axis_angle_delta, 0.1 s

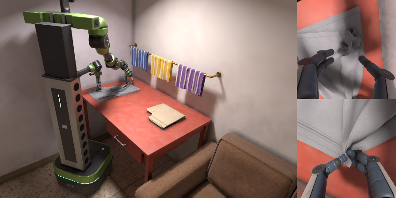R 663 -211 807, -6 -10 -99, -8 99 -9, 0, tips 0 -6 141, 12 8 144, -12 9 145. L 410 23 868, 0 0 -100, 82 57 0, 60, tips 0 39 146, 12 -38 147, -12 -38 147. Base. Camera -1262 -1049 1747, 84 26 -47, 32 -95 4

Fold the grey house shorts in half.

right position: 0.0 0.0 0.0; thumb: 0.0 1.5 -0.8; index: 0.0 -1.3 -0.6; middle: 0.0 -1.4 -0.6
left position: -0.1 -0.2 -0.9; rotation: 0.05 -0.01 1.00 10.5; gripper: 6.0; thumb: 0.0 0.0 0.0; index: 0.0 0.0 0.0; middle: 0.0 0.0 0.0
base: 0.0 0.0 0.0
